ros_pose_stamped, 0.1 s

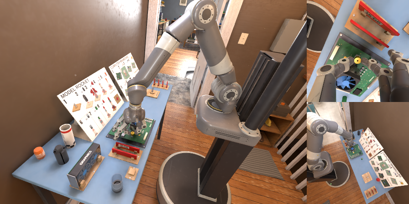R 490 203 62, 4 2 -100, 87 49 5, 18, tips 0 -23 174, 30 95 176, 0 18 177, -30 100 175. Base. Camera 284 764 672, 16 -82 -55, -96 -26 11
pose: {position: {x: 0.4901, y: 0.2029, z: 0.0622}, orientation: {x: 0.502, y: 0.864, z: 0.019, w: 0.013}}
gripper: {position: 0.0182}
thumb: {thumb_x: 0.0000, thumb_y: -0.0231, thumb_z: 0.1744}
index: {index_x: 0.0303, index_y: 0.0946, index_z: 0.1765}
middle: {middle_x: 0.0000, middle_y: 0.0184, middle_z: 0.1768}
ring: {ring_x: -0.0303, ring_y: 0.0998, ring_z: 0.1745}
base: {forward: 0.0000, left: 0.0000, turn_left: 0.000}

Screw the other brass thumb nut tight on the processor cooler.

pose: {position: {x: 0.4903, y: 0.2023, z: 0.0622}, orientation: {x: 0.502, y: 0.864, z: 0.019, w: 0.012}}
gripper: {position: 0.0015}
thumb: {thumb_x: 0.0000, thumb_y: -0.0121, thumb_z: 0.1714}
index: {index_x: 0.0303, index_y: 0.1186, index_z: 0.1615}
middle: {middle_x: 0.0000, middle_y: 0.0004, middle_z: 0.1698}
ring: {ring_x: -0.0303, ring_y: 0.1188, ring_z: 0.1615}
base: {forward: 0.0001, left: 0.0000, turn_left: 0.000}
